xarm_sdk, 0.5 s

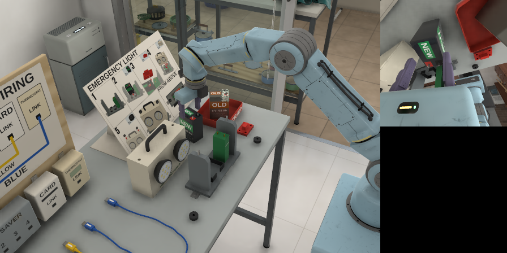R 679 -32 118, 0 1 -100, -29 -96 -1, 59. Camera 115 893 928, 42 -65 -64, -86 -51 -4
arm.set_servo_cartesian([679.3, -31.9, 117.9, -179.6, 0.0, -16.7])
arm.set_gripper_position(693)

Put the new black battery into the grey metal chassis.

arm.set_servo_cartesian([681.9, -28.6, 93.4, -179.6, -0.1, -16.6])
